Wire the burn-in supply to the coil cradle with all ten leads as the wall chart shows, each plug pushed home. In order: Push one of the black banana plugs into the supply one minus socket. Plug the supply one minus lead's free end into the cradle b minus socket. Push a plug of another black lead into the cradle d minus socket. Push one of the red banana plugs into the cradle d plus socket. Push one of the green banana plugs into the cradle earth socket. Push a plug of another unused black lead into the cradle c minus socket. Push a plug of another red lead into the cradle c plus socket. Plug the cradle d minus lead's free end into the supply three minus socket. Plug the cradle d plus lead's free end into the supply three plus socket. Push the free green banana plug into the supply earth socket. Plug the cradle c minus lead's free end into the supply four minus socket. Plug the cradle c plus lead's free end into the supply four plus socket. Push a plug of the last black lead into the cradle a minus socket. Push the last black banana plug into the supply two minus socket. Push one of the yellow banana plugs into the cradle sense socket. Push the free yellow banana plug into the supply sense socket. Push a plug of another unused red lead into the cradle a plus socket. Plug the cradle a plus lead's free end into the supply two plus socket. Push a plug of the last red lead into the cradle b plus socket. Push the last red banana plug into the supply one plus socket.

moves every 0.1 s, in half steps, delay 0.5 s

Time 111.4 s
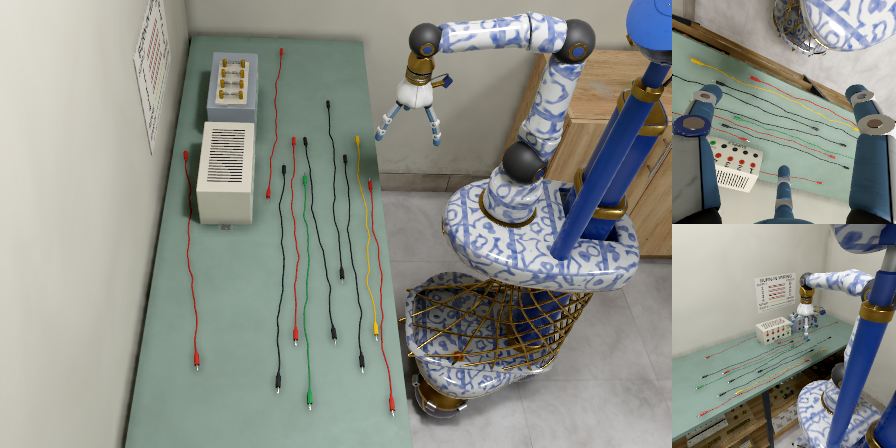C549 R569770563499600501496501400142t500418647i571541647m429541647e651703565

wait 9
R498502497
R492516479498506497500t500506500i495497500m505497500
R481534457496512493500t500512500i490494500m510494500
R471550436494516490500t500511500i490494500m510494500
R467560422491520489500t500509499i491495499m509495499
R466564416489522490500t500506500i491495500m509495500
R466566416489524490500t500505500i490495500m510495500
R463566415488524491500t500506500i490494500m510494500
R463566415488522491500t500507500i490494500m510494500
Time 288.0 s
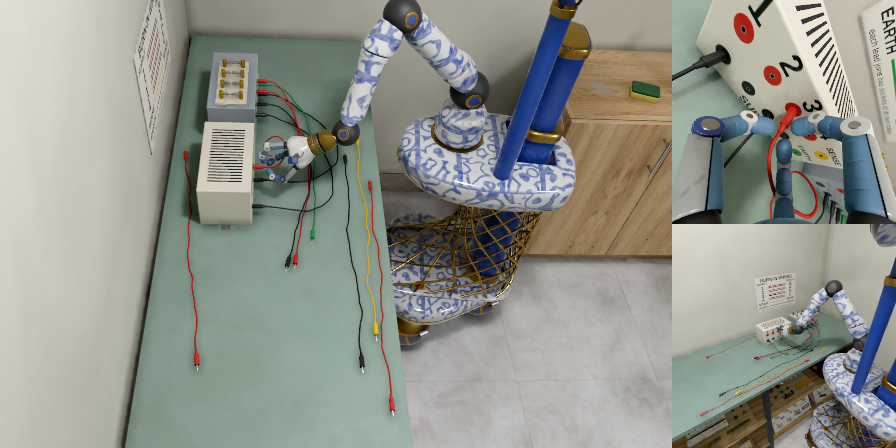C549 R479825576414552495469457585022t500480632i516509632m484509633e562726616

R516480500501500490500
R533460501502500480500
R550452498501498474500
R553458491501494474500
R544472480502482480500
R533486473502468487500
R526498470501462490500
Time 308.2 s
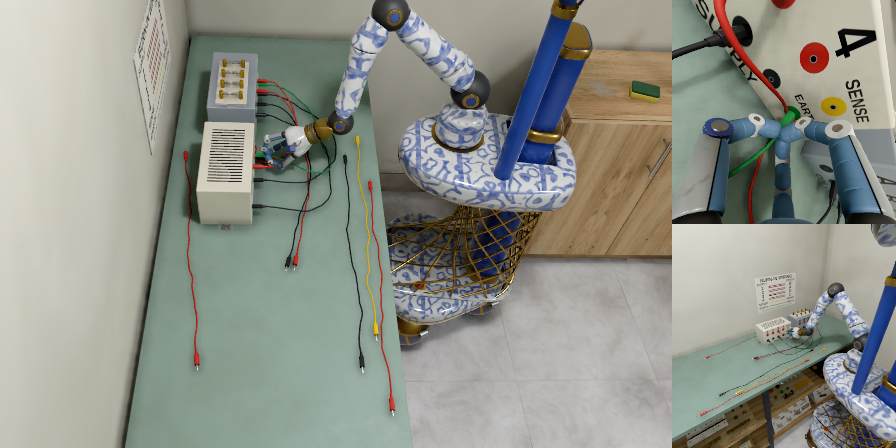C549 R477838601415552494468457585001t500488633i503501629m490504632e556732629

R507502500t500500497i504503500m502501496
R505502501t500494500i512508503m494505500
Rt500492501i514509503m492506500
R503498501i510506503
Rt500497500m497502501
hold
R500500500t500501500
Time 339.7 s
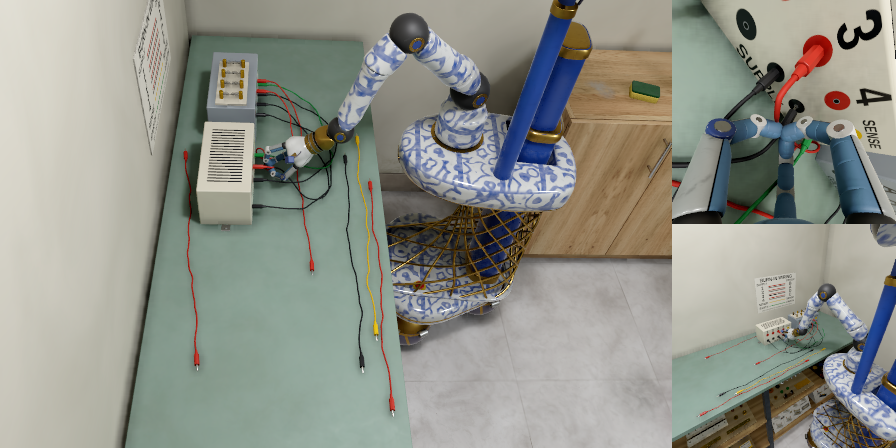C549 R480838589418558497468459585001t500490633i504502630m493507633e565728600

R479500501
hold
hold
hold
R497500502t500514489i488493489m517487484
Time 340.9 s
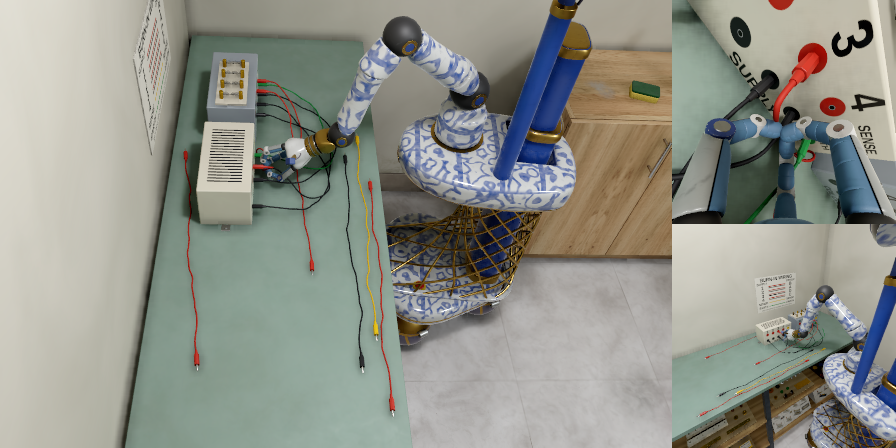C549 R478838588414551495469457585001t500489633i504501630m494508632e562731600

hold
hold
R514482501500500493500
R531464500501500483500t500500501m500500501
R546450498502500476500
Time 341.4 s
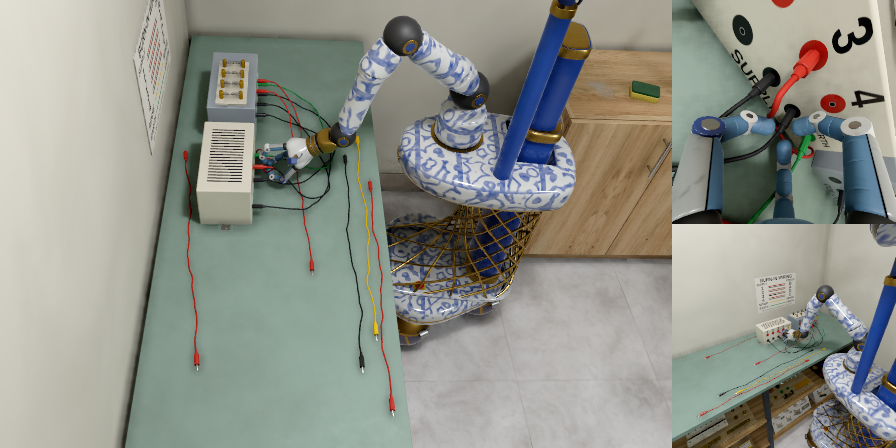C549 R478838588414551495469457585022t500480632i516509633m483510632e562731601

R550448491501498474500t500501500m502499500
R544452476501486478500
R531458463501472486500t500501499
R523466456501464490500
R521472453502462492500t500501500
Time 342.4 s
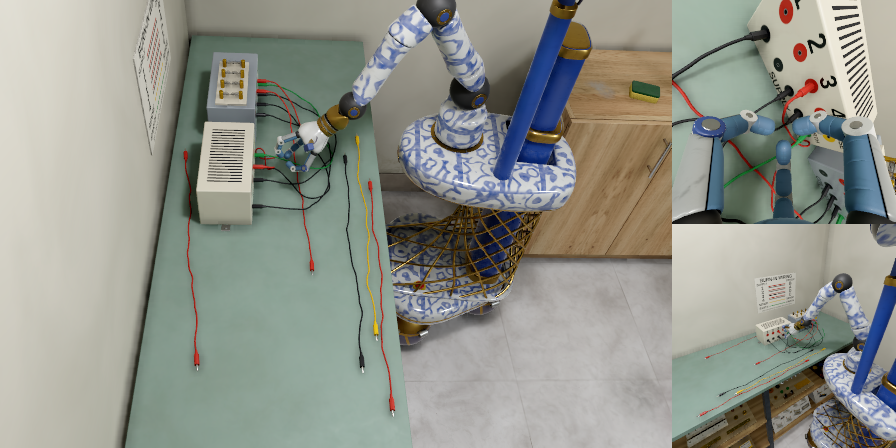C549 R492822580430569481444464575023t500480632i516510633m483509633e581714609

R516514441503460493500
R517516443501462495500
R517516443501462495500
R515516444504462495500
R514516442504460495500
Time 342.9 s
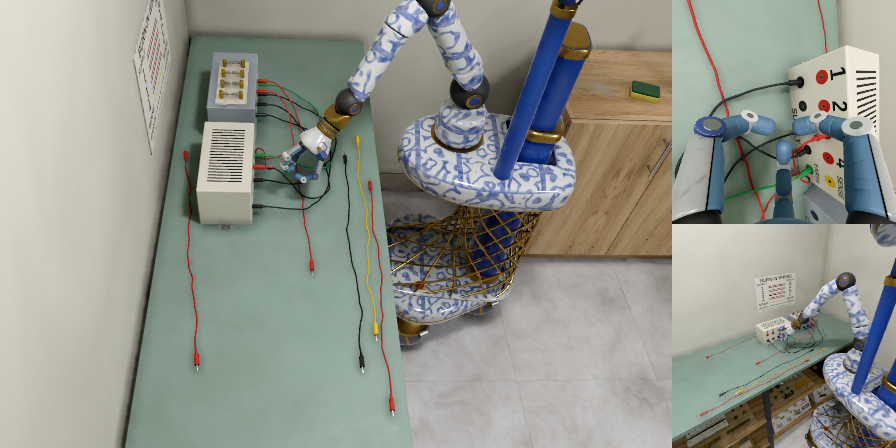C549 R498822565444573462421466551022t500481633i516510633m483509633e578714618

R516516441502460496500
R515516444502462496500
R517516443505462497500
R517516443505462497500
R517514443503462498500
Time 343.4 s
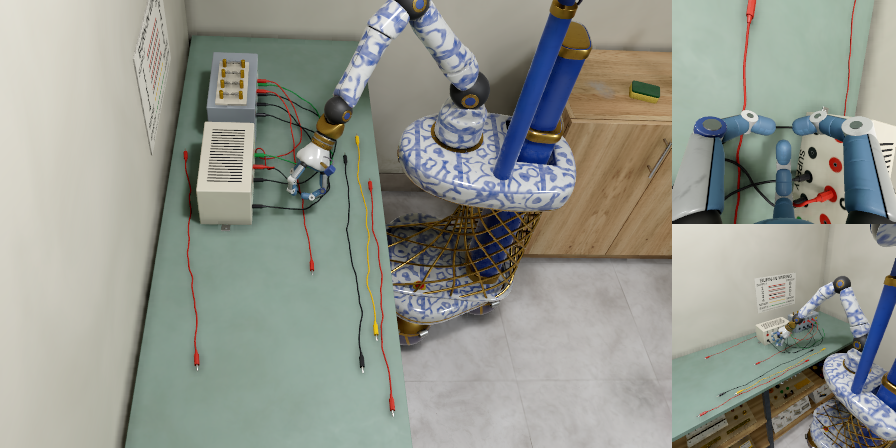C549 R503826550463578449407468519022t500481633i516510633m483509633e567721625

R518514445504464500500
R519514442506464499500e463556478
R519514442506464499500e465560472
R515514447504466500500e472554465
R514512454503470501500
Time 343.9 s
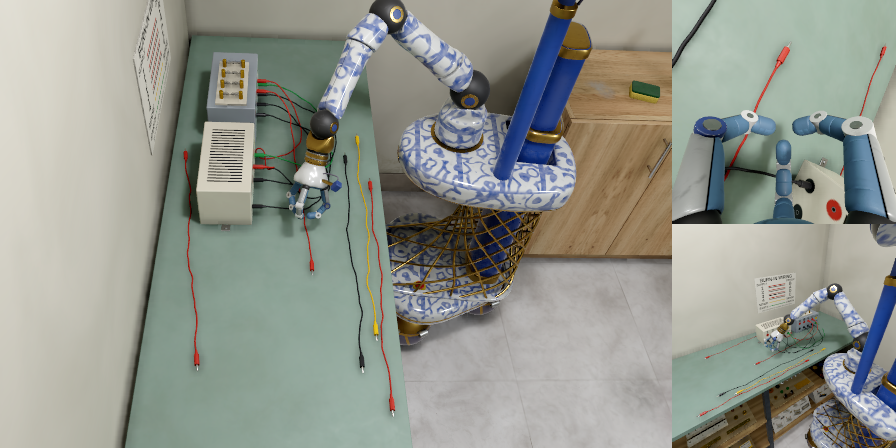C549 R508831533487581443406471481022t500481633i516510633m483509633e552736627

R510508470503482501500
hold
R500498500500498500500
hold
hold
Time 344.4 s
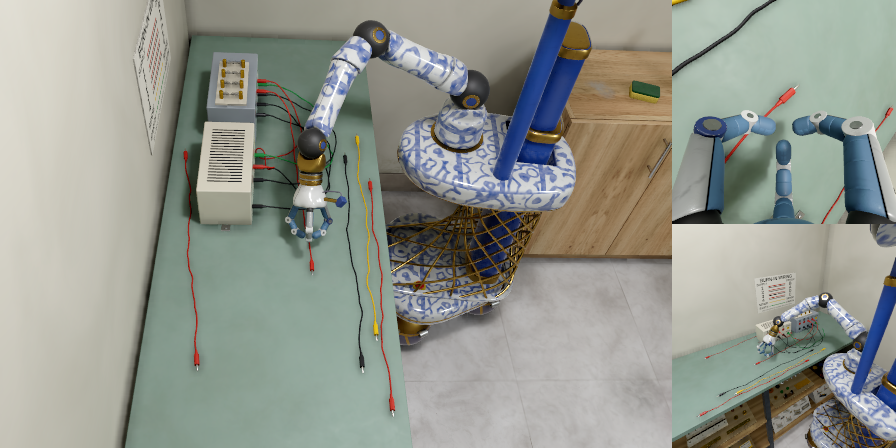C549 R512835520503584446416473453022t500481633i516510633m483509633e545748621

R504520488500504500500t500503500i498498500m503499500
R506542475500506500500t500501499i498499499m502499499
R505546474t500503498i495497497m505497497
R505538481498504501500t500501500i499500500m501500500
R502532487t500501500i498499499m502499499
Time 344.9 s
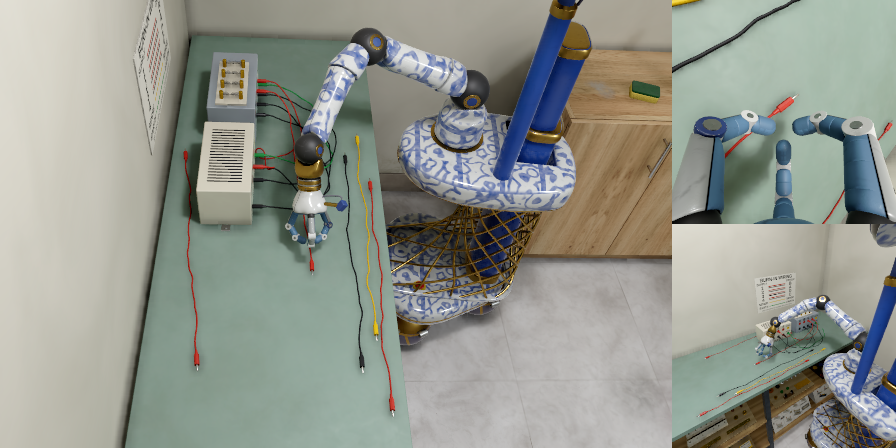C549 R513836517506585447419474448022t500481633i516510633m483509633e544751617

R501528490t500500501i500500501m501500501
R500516496i499499500m501499500
Rt500503499i497498498m504498498
Ri496498498
Rm503498498
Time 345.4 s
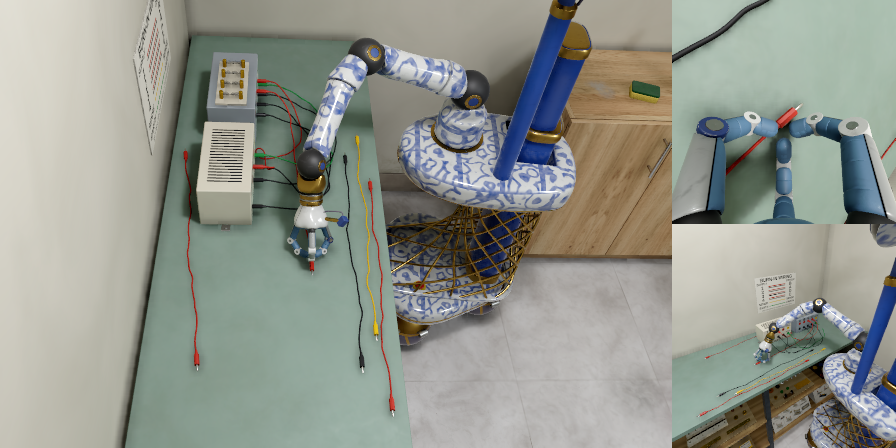C549 R515846512504584447417473451016t500484632i513508632m486508632e543756611

Rt500502499i497498499
Rm501499500
Ri498499500m501499500
hold
Ri500499501
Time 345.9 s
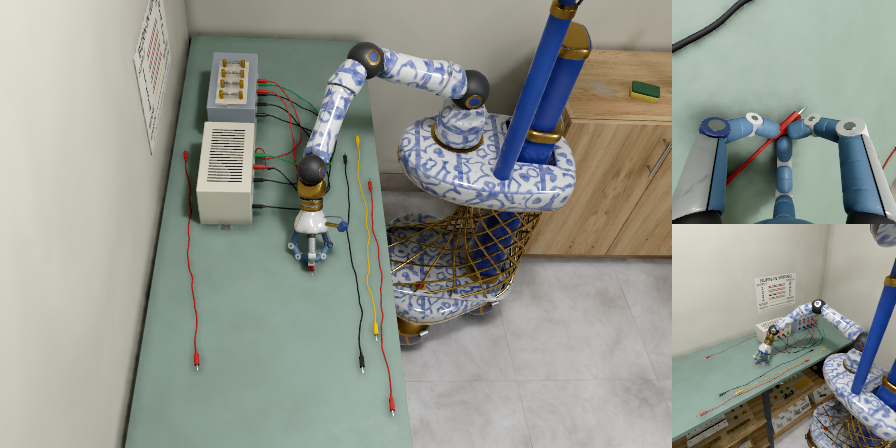C549 R514848511504585447417473451009t500486631i510506630m490506630e542757610

hold
hold
Rt500502499
hold
R500500500
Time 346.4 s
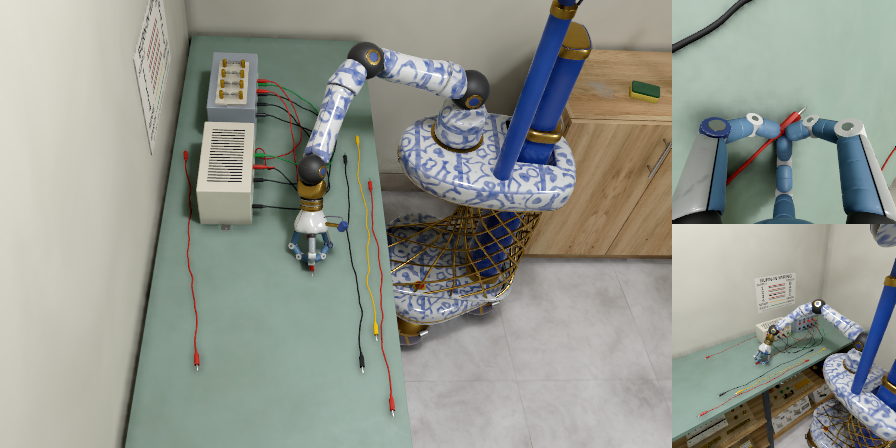C549 R514848511504584447417473451007t500486631i509506629m491505630e542757610

hold
Rt500503499i499499501m501498499
R500498500
R500490500
R500478500m502498499
R501462506t500504498i497498498m503497498
R500450512t500503499i498499499m502498499
R499442514
R498444513t500503498m503497498
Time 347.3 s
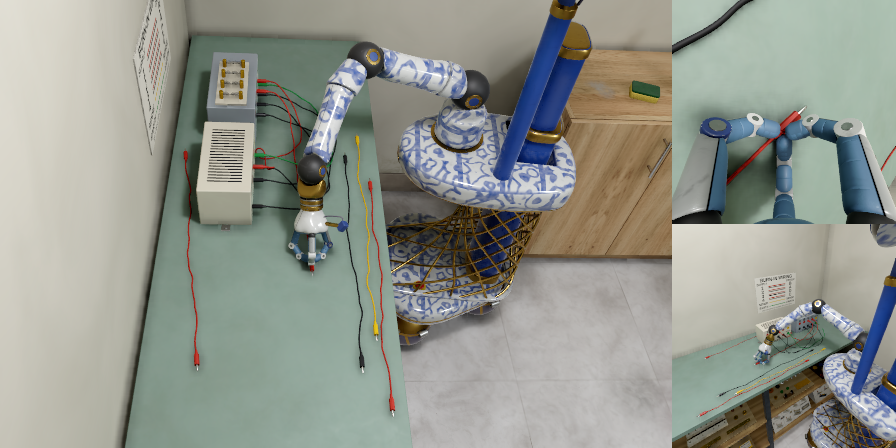C549 R514847511504584447417473451007t500487632i509505631m491505630e543757611

R500464507t500504498i498499500m504496497
Rt500504497i498499499
R500498500t500505497m505495496
Ri498499499
Ri497499499m504496497
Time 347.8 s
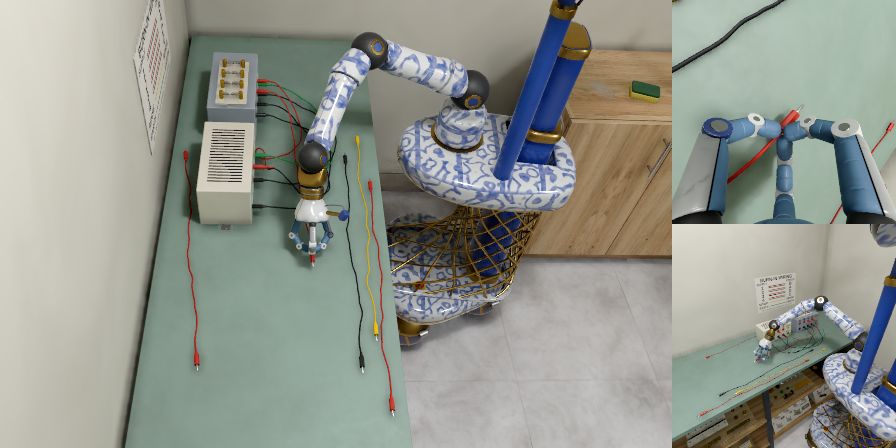C549 R514837513504584446417473452005t500488632i507504630m491506631e545751614

R501494509500504500500t500504498i499500500m503497498
R505480527500516500500t500503498m502497499
R507468547498528501500
R509462558497536499500t500503498m503497498
R508460560497538499500t500504497i499499499m504496497
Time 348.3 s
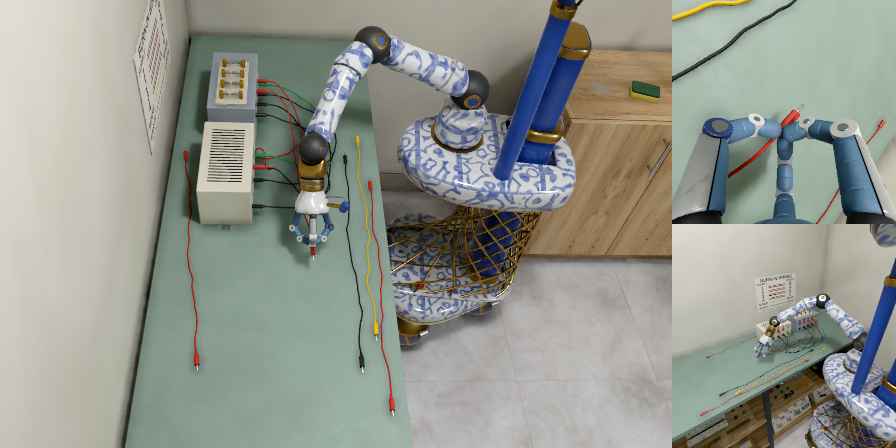C549 R514833514504584447417473451003t500488632i506503629m492506631e546748615

R507460561497538499500i498499498m505496496
R505464562500538500500t500505497i497498498m506495496
R500466563500538500500t500506497i496498498
R500468563498538501500t500506496i495498497m507493494
R500468566498538501500
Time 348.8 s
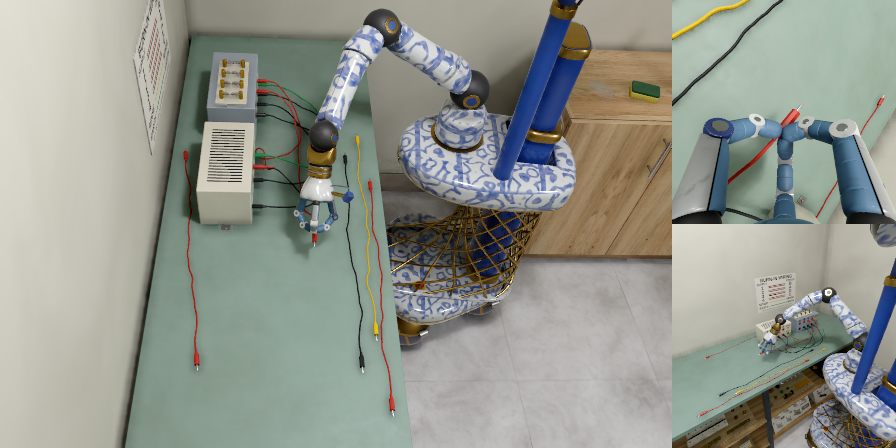C549 R515827523494584445410472468003t500488632i506503630m492506632e552736621

R498470567498538501500t500507496i495498497
R495474566498538501500
R492480568500538500500
R490484569501538502500
R487488568499538503500
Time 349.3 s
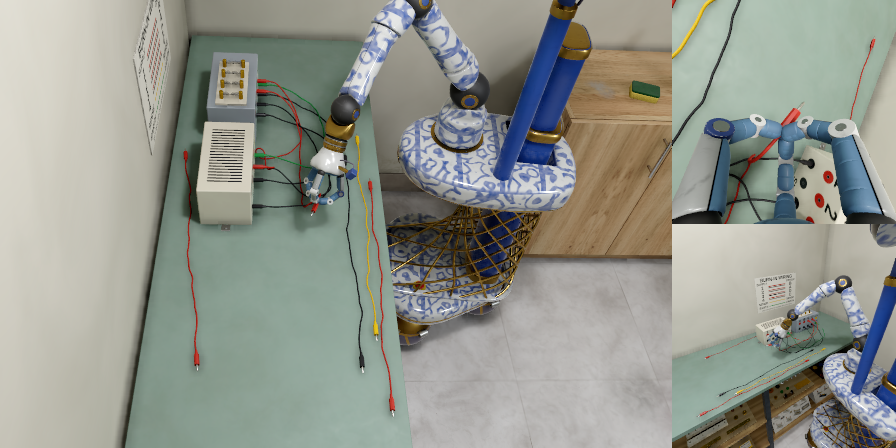C549 R516817539475582449404471502002t500489632i505502629m493507632e571718625

R486494569499538503500
R483498569501538502500
R480502568501538502500
R475506567499538503500
R467514562499538503500
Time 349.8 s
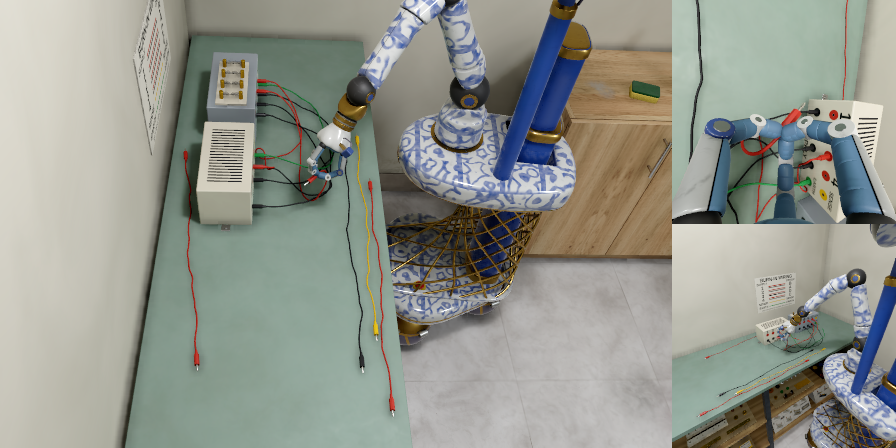C549 R513810560456581461412471538002t500489633i505502630m493507632e591708623

R464520552502536503500
R464522538502532503500
R463522527502528503500
R456528524502528503500
R449534519502524503500
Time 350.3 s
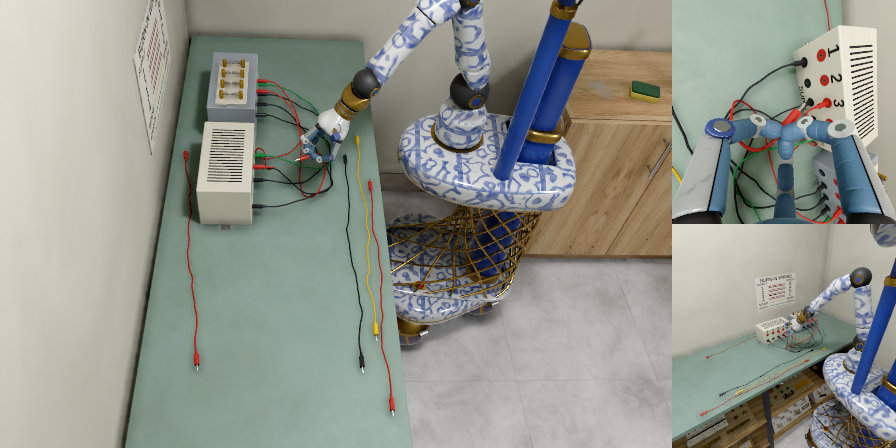C549 R508811578443579477431471567002t500489633i505502630m493507632e597706615

R445536514
R446534511
R452530506
R464522498
R483512499
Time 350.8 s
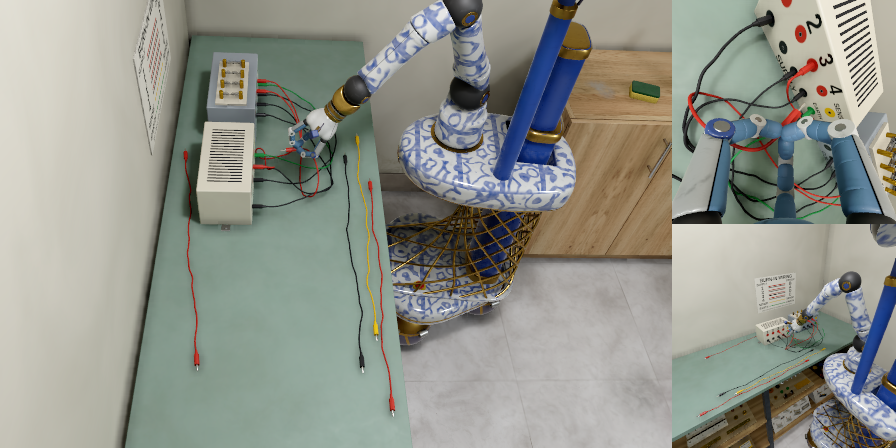C549 R499817586438578492451470582002t500489633i505502630m493507632e594710602

R496502500t500506496i496498497m507493495
Rt500505497i497499499m505494496
R500500500
hold
R500500500i497499498
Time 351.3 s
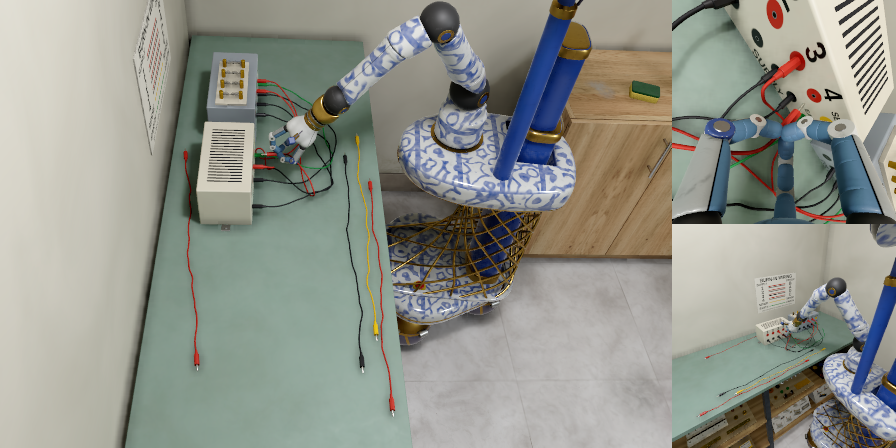C549 R486825589437578496456469584002t500489633i505502630m493507632e582718597

R490500499499508503500
R480500498500518507500
R478498495501516506500
R480498498t500506496i496498497m507494494
R487498501t500505496i497499498m506494495
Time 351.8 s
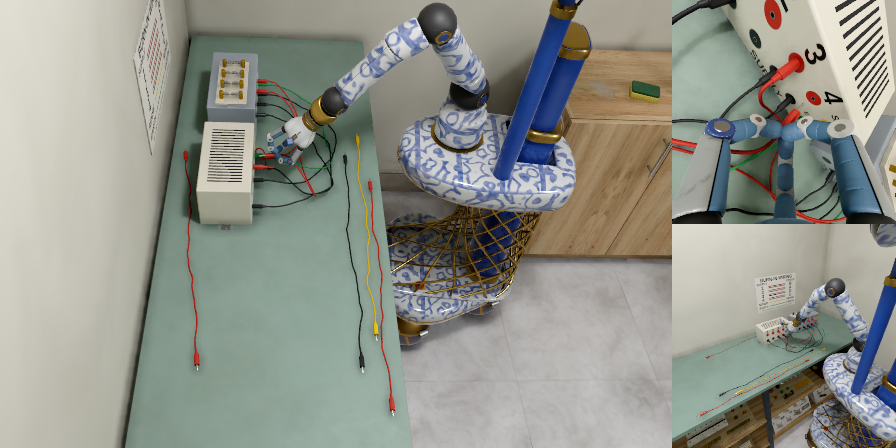C549 R485825589437578496455469584002t500489633i505502630m493507632e581718597

hold
hold
hold
R498502501499496514500
R498504501500492531500t500508495i494497496m509493493
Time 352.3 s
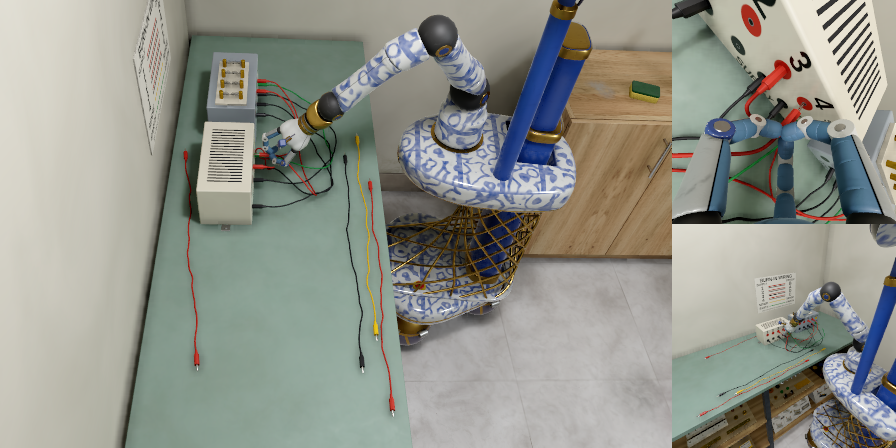C549 R481825588435576502464467588002t500489633i505502630m493507632e580722590

R498502501501490537500t500512492i489495491m514490488
R497500502500492535500t500514490i487493488m516488485
R492500502500494528500t500515489i486492487m518487483
R488500500501496521500
R484500500
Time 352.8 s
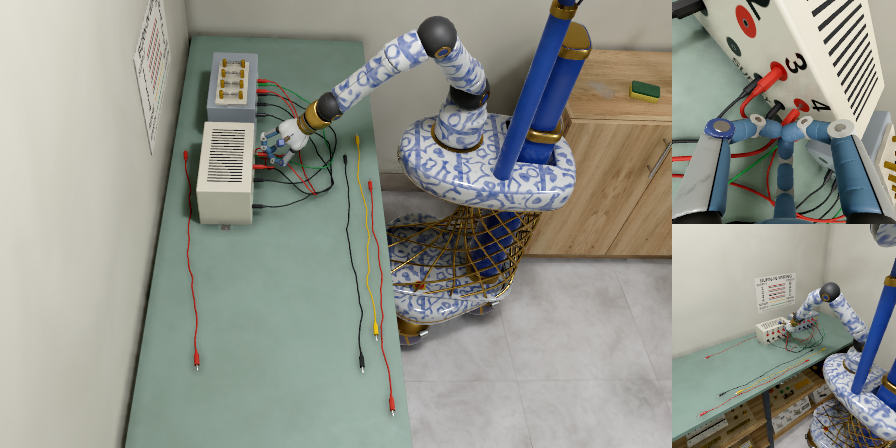C549 R480825588432573501465466587002t500489633i505502630m492507632e581723588

R481500500
R476500498
R473500498
R478502499
Rt500514491i486494488m514488487
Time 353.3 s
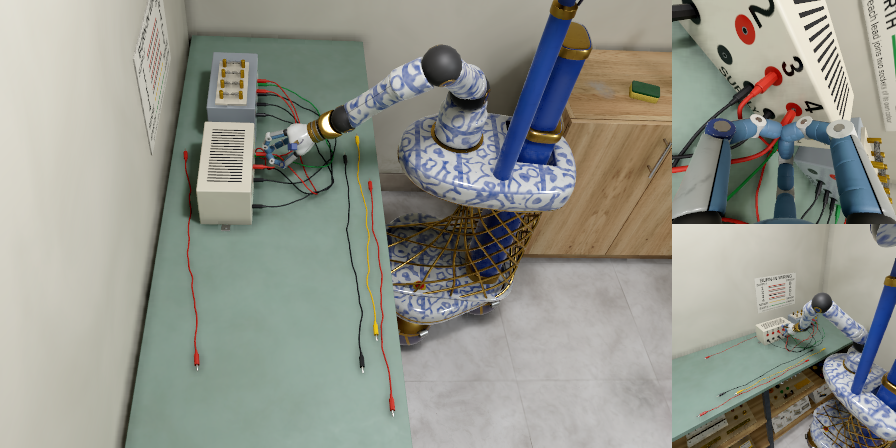C549 R479825588415553495469457585001t500489633i504502630m493507632e584732573

R492506502500500500500i485494487m514488486
Rt500501503i497501503m501496502
hold
Ri498501503m500496502
Rt500503501
